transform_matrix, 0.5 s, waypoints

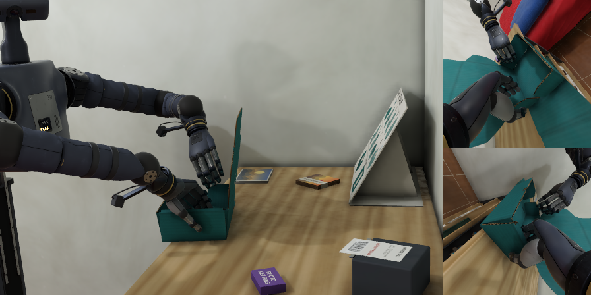R 555 -109 41, 54 13 -83, -18 98 3, 26, tips 15 26 124, 21 67 125, 4 67 125, -13 68 121, -27 70 109. L 529 107 87, 36 5 -93, -15 99 0, 39, tips 15 -20 124, 21 -74 126, 4 -74 125, -13 -74 122, -27 -76 110. Base. Camera 975 -1390 510, -26 94 -21, 97 25 -6
right matrix: -0.822 -0.185 0.539 0.555 -0.137 0.982 0.127 -0.109 -0.553 0.030 -0.833 0.041; gripper: 0.026; thumb: 0.015 0.026 0.124; index: 0.021 0.067 0.125; middle: 0.004 0.067 0.125; ring: -0.013 0.068 0.121; little: -0.027 0.070 0.109
left matrix: -0.922 -0.154 0.356 0.529 -0.145 0.988 0.053 0.107 -0.360 -0.002 -0.933 0.087; gripper: 0.039; thumb: 0.015 -0.020 0.124; index: 0.021 -0.074 0.126; middle: 0.004 -0.074 0.125; ring: -0.013 -0.074 0.122; little: -0.027 -0.076 0.110
base: 0.000 0.000 0.000

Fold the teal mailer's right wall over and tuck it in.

right matrix: -0.822 -0.185 0.539 0.556 -0.137 0.982 0.127 -0.109 -0.553 0.030 -0.833 0.041; gripper: 0.025; thumb: 0.015 0.027 0.124; ring: -0.013 0.068 0.122
left matrix: -0.899 -0.358 0.254 0.520 -0.357 0.933 0.049 0.104 -0.255 -0.047 -0.966 0.108; gripper: 0.054; thumb: 0.015 -0.012 0.124; index: 0.021 -0.082 0.126; middle: 0.004 -0.082 0.125; ring: -0.013 -0.083 0.122; little: -0.027 -0.084 0.109
